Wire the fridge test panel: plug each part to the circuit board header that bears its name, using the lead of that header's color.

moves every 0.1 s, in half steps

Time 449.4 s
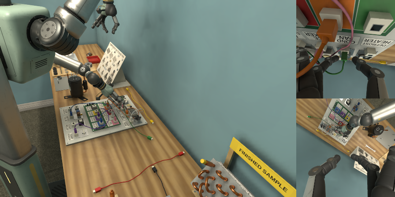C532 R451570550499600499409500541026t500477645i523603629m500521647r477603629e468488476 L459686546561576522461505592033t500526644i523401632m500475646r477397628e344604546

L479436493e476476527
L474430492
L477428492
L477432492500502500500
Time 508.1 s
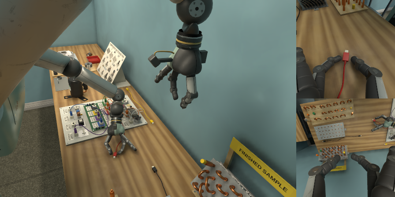C532 R528570367499600500463500593026t500477645i523603629m500521647r477603629e489488301 L469698434504564423400505499023t500523645i523398630m500482647r477397629e412599478

Lt500486496i500501501m500518493r500503503
Lt500471486i500505504m500539476r500506505
Lt500459473i500506505m500551455r500506505
L501502499t500458470i500506505m500549453r500506505
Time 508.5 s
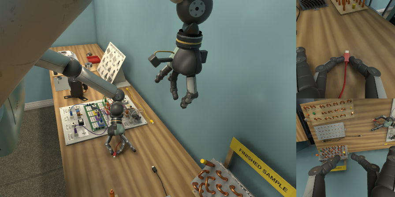C532 R528570367499600500463500593026t500477645i523603629m500521647r477603629e489488301 L469698434504564423400505499008t500516643i523402633m500490643r477402633e412599478

Li500506505m500549453r500506505
Lt500460472i500506505r500506505
Li500507505r500506505
Lm500550453r500507505
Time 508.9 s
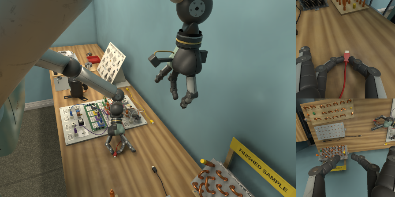C532 R528570367499600500463500593026t500477645i523603629m500521647r477603629e489488301 L470698434505564423400506499008t500516643i523409639m500490643r477404635e411599478

hold
Li500503501r500506504
L496498499
L494478500i500504502r500507504
L492454506501502501500i500506503r500507504
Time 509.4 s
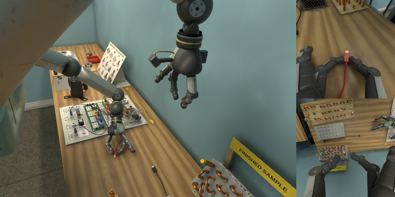C532 R528570367499600500463500593026t500477645i523603629m500521647r477603629e489488301 L470697434505564424400507499008t500516643i523414641m500490643r477408637e410598479

L490430513506502500500t500462474i500507504m500548456r500507504
L488416521514504500500t500466479i500507504m500544465r500507504
L479414536523508500500t500471484i500507503m500539473r500507504
L474424553527514498500t500475488i500506502m500533480r500507504
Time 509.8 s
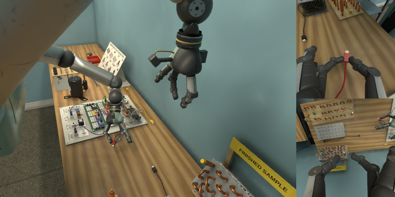C532 R528570367499600500463500593026t500477645i523603629m500521647r477603629e489488301 L467681440503572430400507503008t500516643i523422645m500490644r477418643e401589487

L467444571534518497500t500481492i500503501m500526486r500506503
L463464581537520497500t500476489i500501500m500532480r500503501
L460476587540522494500r500501500
L460482587542524491500t500480491i500499500m500527485
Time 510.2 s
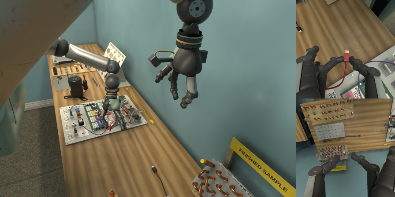C532 R528570367499600500463500593026t500477645i523603629m500521647r477603629e489488301 L460672458497588452402508519009t500516644i523425646m500490644r477423646e394577493

L459486585544524489500i500498499r500501500
L460486584544526487500
L460488581542526485500i500499499r500500499
L462488580542526482500
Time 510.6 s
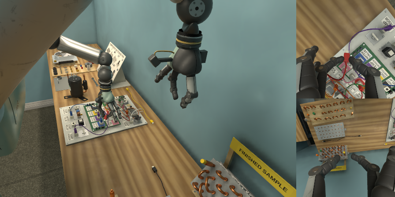C532 R528570367499600500463500593026t500477645i523603629m500521647r477603629e489488301 L451669478500598482409507540009t500517644i523424646m500489644r477424646e384570496

L462488580542526480500
L460486581541528478500
L460488581538528478500
L462488585536528474500t500478489i500499500m500530482r500499500
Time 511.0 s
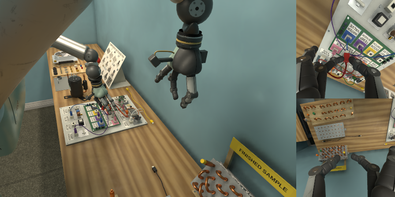C532 R528570367499600500463500593026t500477645i523603629m500521647r477603629e489488301 L443667497515598510420505560009t500517644i523423645m500489644r477423645e367561496

L467488588534528471500
L476486594534528471500
L486486598531528471500t500474487m500535477
L496486599525526471500t500470483m500540471
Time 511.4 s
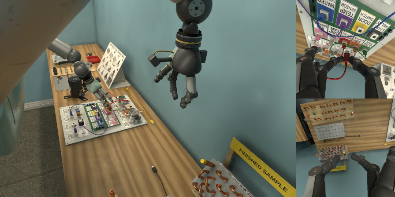C532 R528570367499600500463500593026t500477645i523603629m500521647r477603629e489488301 L438665515534590526433504574009t500516644i523422645m500489644r477422645e353550492

L506484600522526474500t500466479m500544464
L516486602519524477500t500463475m500548458
L524488599512522484500t500460471m500550451
L527494593506520491500t500461472
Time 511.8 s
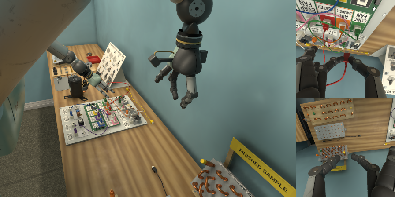C532 R528570367499600500463500593026t500477645i523603629m500521647r477603629e490488301 L440662537554578531449502586008t500515643i523422645m500489644r477422645e353551492

L527516587503514494500t500463474i500501500m500549454r500501501
L524540576501510499500t500467480i500504501m500546463r500504502
L516558552t500472484i500507503m500541471r500507503
L509562528t500476488i500504502m500536477r500505502e558552506
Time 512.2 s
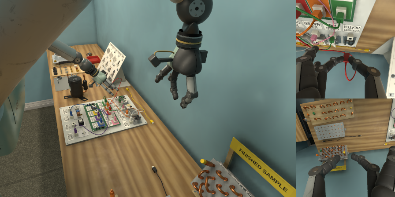C532 R528570367499600500463500593026t500477645i523603629m500521647r477603629e489488301 L446669556559577526458502591008t500515643i523426646m500489644r477425646e364563495

L503552511t500471484i500499500m500541470r500501500e545538502
L504528507t500467480i500497499m500545463r500497499e528532500
L497520500
L497510500t500472485i500501500m500540472r500501500
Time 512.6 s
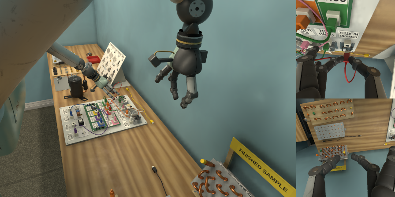C532 R528570367499600500463500593026t500477645i523603629m500521647r477603629e489488301 L447678559559577526458501591008t500516643i523426647m500489644r477426647e370569495

L499504499t500477489i500503501m500533479r500503501
Lt500482492i500501500m500528484r500501500
Li500498499r500498499
hold
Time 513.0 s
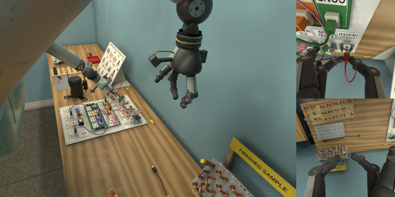C532 R528570367499600500463500593026t500477645i523603629m500521647r477603629e489488301 L447679559559577526458501591009t500516644i523426646m500489644r477426646e370570495

Lt500481491i500497499r500497499
hold
hold
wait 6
L501508499494502506500i500499500r500499500
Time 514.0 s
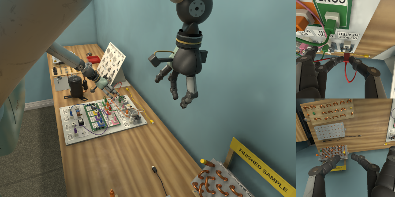C532 R528570367499600500463500593026t500477645i523603629m500521647r477603629e489488301 L447679559558577526458501591009t500516644i523424646m500489644r477424646e370570495

L506518503490502513500
L513520507489502514500
L517516508490504513500
L520508508494502509500t500479491m500528485
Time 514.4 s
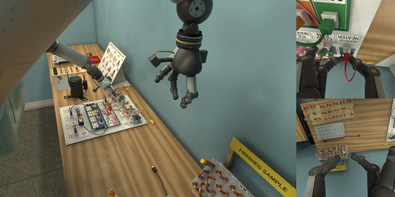C532 R528570367499600500463500593026t500477645i523603629m500521647r477603629e489488301 L450684561551584518460505592009t500516644i523422646m500489644r477422645e379574495

L520500508
L513498504t500475487m500534479
L504500499t500471484m500539473r500501500
L499502499t500467480m500544466
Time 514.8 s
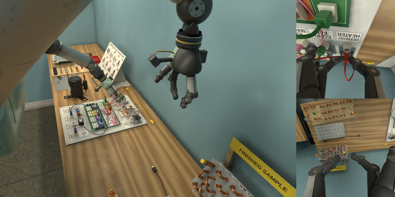C532 R528570367499600500463500593026t500477645i523603629m500521647r477603629e489488301 L452684562551584518460505591009t500516644i523422646m500489645r477422645e384576494

L500504497
L500506497t500472485i500503501m500538474r500505502
L499506496t500478489m500532481
L497508497501500499500t500476488i500502500m500535479r500503501
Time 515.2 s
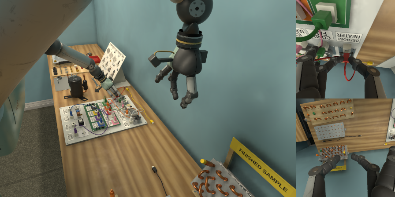C532 R528570367499600500463500593026t500477645i523603629m500521647r477603629e489488301 L453685562551584518460505591009t500515644i523424646m500489645r477423645e385577494

L496510496503500494500t500471484i500499500m500540472r500501501
L494514497503500489500t500468480i500498499m500544466
L493518496500500486500t500464476m500548459r500499500
L493522496498500490500t500462473m500551453
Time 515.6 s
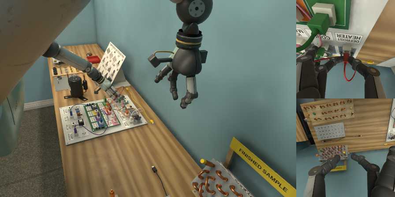C532 R528570366499600500463500593026t500477645i523603629m500521647r477603629e490488301 L452686562558579519460507591008t500514643i523424646m500488645r477422645e383580493

L494524497498500493500t500461471m500552449
L497526497i500499500m500553450
L499530496t500462472
hold
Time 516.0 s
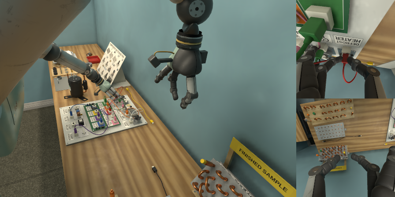C532 R528570366499600500463500593026t500477645i523603629m500521647r477603629e490488301 L452688562561577518460510591008t500512641i523422645m500487645r477421645e384584491

L497518494
hold
hold
hold
L497506494501500504500
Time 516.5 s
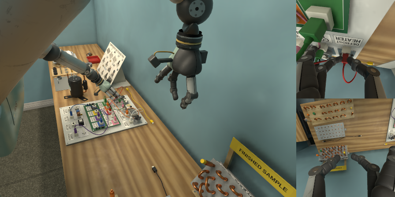C532 R528570366499600500463500593026t500477645i523603629m500521647r477603629e490488301 L452688562561577518460510591007t500512641i523422645m500486645r477421645e384584491

L497496494
L499496496
L497494494
L497494494
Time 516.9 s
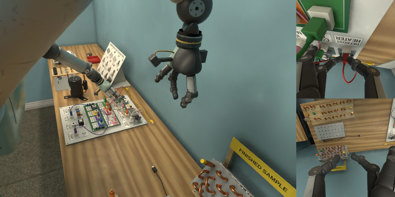C532 R528570367499600499463500593026t500477645i523603629m500521647r477603629e489488301 L452688562560578518460509591008t500512641i523422645m500487645r477421645e382582492

Lt500464474m500554448
hold
hold
hold
Lt500494496i500487493m500528484r500487493
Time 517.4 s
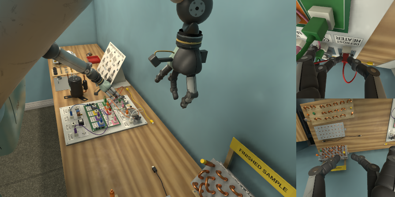C532 R528570367499600500463500593026t500477645i523603629m500521647r477603629e489488301 L452688562560578518460509591008t500512641i523422645m500487645r477421645e382582492

Lt500519500i500476484m500488499r500476484
Lt500525498i500476484m500489497r500477484
Lt500526497m500488497
Lt500508500m500488500
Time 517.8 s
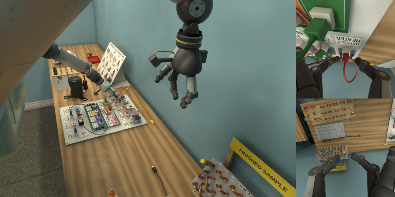C532 R528570367499600500463500593026t500477645i523603629m500521647r477603629e489488301 L452687562560578519460509591040t500535640i523398629m500477642r477398629e382582492

Lt500495503m500495503
Lt500490504m500499504
hold
Lt500495502m500503501
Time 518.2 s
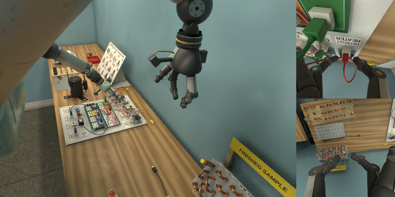C532 R528570367499600500463500593026t500477645i523603629m500521647r477603629e489488301 L452688562560578519460509591036t500528644i523397628m500474646r477397628e382582492

hold
hold
hold
L491470494i500501501r500501501
L481442490t500496500m500504500
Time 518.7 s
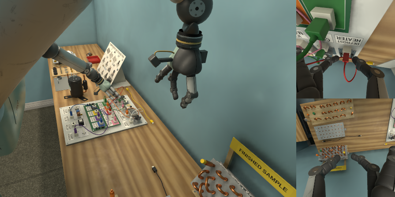C532 R528570367499600500463500593026t500477645i523603629m500521647r477603629e489488301 L451686561560578519460509591032t500526645i523397628m500476646r477397628e380580493

L474418486501502501500t500490497i500503503m500516495r500503502
L477408472500508503500t500500501i500501500m500500501r500500501
L502422441497522511500t500499501m500499502
L531450408496536518500t500489497i500501501m500515495r500501501
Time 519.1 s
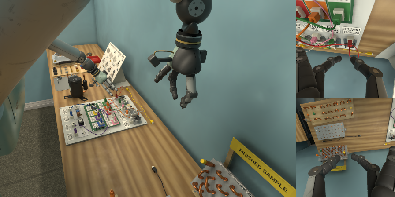C532 R527570367499600500463500593026t500477645i523603629m500521647r477603629e489488301 L448669555558580514466507594024t500522644i523400632m500481646r477398630e367564495

L549470389495540520500t500500501i500496496m500499500r500499499
L553480385497538520500t500502501i500496496m500496501
L552488386499536518500
L551490388499534518500e540502505
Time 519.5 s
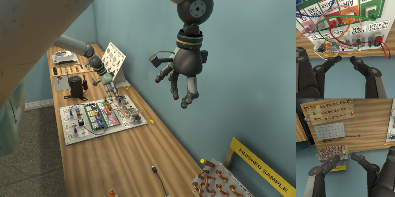C532 R528571367499600500463500593026t500477645i523603629m500521647r477603629e490488301 L457665534549587500489506599020t500520645i523400632m500482646r477398629e369561496

L553492385499532518500i500498498
L555492386502532518500
L555498386503532517500
L556498387504530515500i500498498
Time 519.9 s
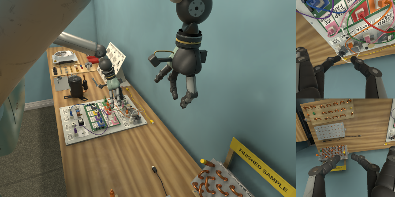C532 R528570367499600500463500593026t500477645i523603629m500521647r477603629e489488301 L470664507534594489515506599024t500522645i523402633m500480647r477397629e380563497

L555500386504530515500
L555502386504530515500e595514492
L555504386507530515500i500494495
L554504387507530515500i500494495
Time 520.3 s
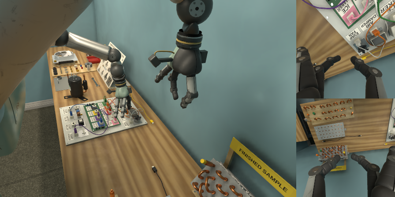C532 R528570367499600500463500593026t500477645i523603629m500521647r477603629e489488301 L482665483520597487536505593024t500522645i523403634m500480647r477397629e399567495

L553506385507530515500i500494494
L555506386509528514500i500498498
L555510386510528513500i500498498
L555512386510530513500
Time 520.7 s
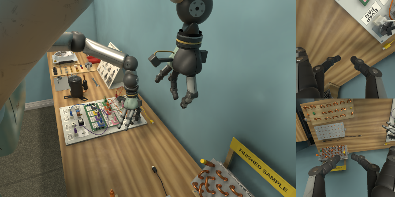C532 R528570367499600500463500593026t500477645i523603629m500521647r477603629e489488301 L494667459507599491555504583024t500522645i523400631m500480647r477397629e423571486

L555514386511530511500e625506418
L553514385511530511500e620500405
L552518386514530511500e617492388
L551522390514530511500e607498373
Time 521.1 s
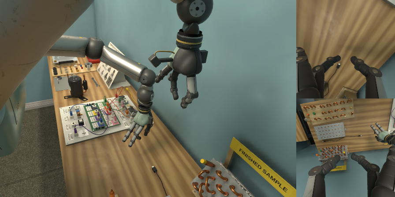C532 R528570367499600500463500593026t500477645i523603629m500521647r477603629e489488301 L505670438498600497571503571024t500522645i523399631m500480647r477397629e448571467

L551526393514530508500e594504360
L548532396514530508500e578516345
L541538412514528505500e557524346
L529540430513524504500
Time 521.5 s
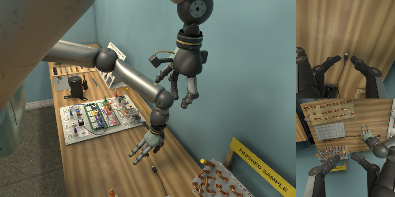C532 R528571366499600500463500593026t500477645i523603629m500521647r477603629e489488301 L517678414491599511586502552024t500522645i523399631m500480647r477397629e465574436

L516532457507514501500
L507524479503506500500
L499516496
L497510500
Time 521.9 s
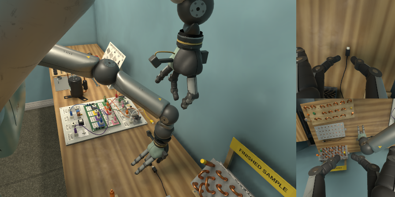C532 R528570366499600500463500593026t500477645i523603629m500521647r477603629e489488301 L520684408491598515589501546024t500522645i523399631m500480647r477397629e466577421

L499504501
hold
L496500499
hold
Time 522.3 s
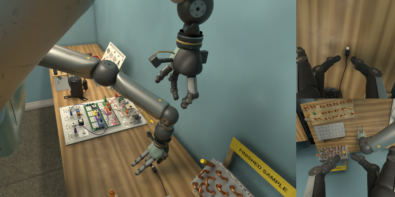C532 R528571366499600500463500593026t500477645i523603629m500521647r477603629e489488301 L520685408491598515589501546024t500522645i523399631m500480647r477397629e466578420

hold
hold
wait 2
L493496502
L492496503
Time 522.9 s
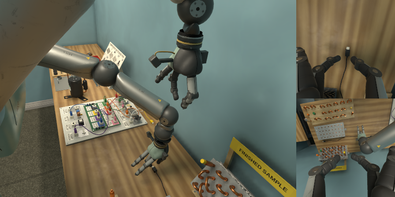C532 R528570366499600500463500593026t500477645i523603629m500521647r477603629e489488301 L520685408491598515589501546024t500522645i523399631m500480647r477397629e466578420

L493498504
hold
hold
hold
hold
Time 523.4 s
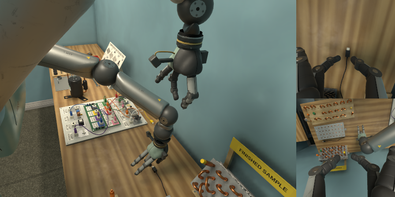C532 R528570366499600500463500593026t500477645i523603629m500521647r477603629e489488301 L520685408491598515589501546024t500522645i523399631m500480647r477397629e466578421

Le497512492
L497496500e491520492
Le490528490
hold
